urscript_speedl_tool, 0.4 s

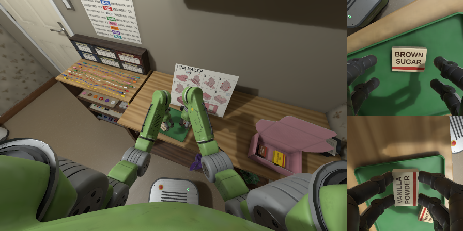R 84 667 374, 0 100 1, -55 0 -83, 28, tips 18 -21 146, 18 23 146, -18 23 146, -18 -21 146. L -62 715 396, -1 100 0, -67 0 74, 77, tips 18 46 147, 18 -46 147, -18 -46 147, -18 46 147. Base. Camera 779, 0 84 54, 100 0 0

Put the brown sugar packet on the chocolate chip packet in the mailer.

speedl(in_tool([-0.002, 0.000, 0.001, 0.00, 0.00, 0.00]), a=5) # right
rq_move(228) # right
set_thumb([0.000, 0.000, 0.000]) # right
set_index([0.000, 0.000, 0.000]) # right
set_middle([0.000, 0.000, 0.000]) # right
set_ring([0.000, 0.000, 0.000]) # right
speedl(in_tool([0.000, 0.000, 0.005, 0.00, 0.00, 0.00]), a=5) # left
rq_move(99) # left
set_thumb([0.000, 0.000, 0.000]) # left
set_index([0.000, 0.000, 0.000]) # left
set_middle([0.000, 0.000, 0.000]) # left
set_ring([0.000, 0.000, 0.000]) # left
set_base([0.000, 0.000, 0.000])
